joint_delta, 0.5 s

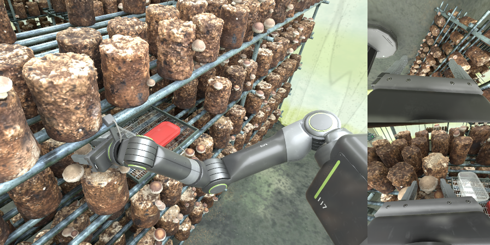R joints 62 5 74 -33 -83 35, 788 -258 1353, 74 -52 -42, -57 -82 1, 60. L joints 41 23 75 -133 103 -102, 638 248 1095, 15 -41 -90, 89 -35 30, 110. Torso joints 901. Camera 618 259 1850, -15 -77 -61, -99 14 7

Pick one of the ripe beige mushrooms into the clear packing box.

R502504489504509504500 L500500499500500500500
